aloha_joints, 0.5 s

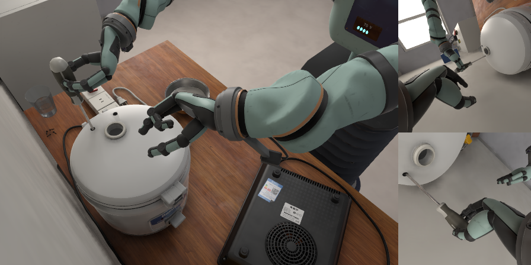R joints 74 61 -51 78 63 -22 -56, 750 -268 399, 96 -26 -14, 25 97 -5, 23, tips 14 20 105, 20 56 106, 5 55 105. L joints 127 24 -136 47 35 37 19, 724 -47 427, 85 -25 -47, 28 96 0, 15, tips 13 -20 104, 13 -59 105, 5 -37 62. Torso joints 243. Camera 834 185 778, -39 -45 -80, -76 65 1
[2.211, 0.419, -2.379, 0.825, 0.619, 0.641, 0.327, 0.19, 0.013, -0.020, 0.104, 0.013, -0.059, 0.105, 0.005, -0.037, 0.062, 1.291, 1.064, -0.892, 1.355, 1.103, -0.380, -0.981, 0.29, 0.014, 0.020, 0.105, 0.020, 0.056, 0.106, 0.005, 0.055, 0.105, 0.243]

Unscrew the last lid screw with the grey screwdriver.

[2.213, 0.420, -2.377, 0.829, 0.619, 0.638, 0.326, 0.19, 0.013, -0.020, 0.104, 0.012, -0.059, 0.105, 0.005, -0.037, 0.063, 1.363, 0.526, -0.618, 1.068, 0.222, -1.349, -0.108, 0.11, 0.015, 0.038, 0.100, 0.019, 0.045, 0.103, 0.005, 0.049, 0.103, 0.243]
